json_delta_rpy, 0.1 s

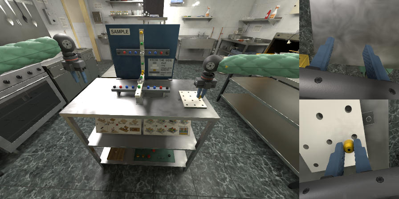R 687 -328 53, 0 0 -100, -3 -100 0, 17. L 724 441 143, 0 0 -100, -14 -99 0, 50. Camera 148 1 431, 80 1 -60, 1 -100 0

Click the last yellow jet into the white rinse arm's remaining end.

{"right": {"position": {"x": -2.6, "y": 18.6, "z": 6.5}, "grip": 0.00}, "left": {"position": {"x": 0.1, "y": -0.2, "z": 0.0}}}
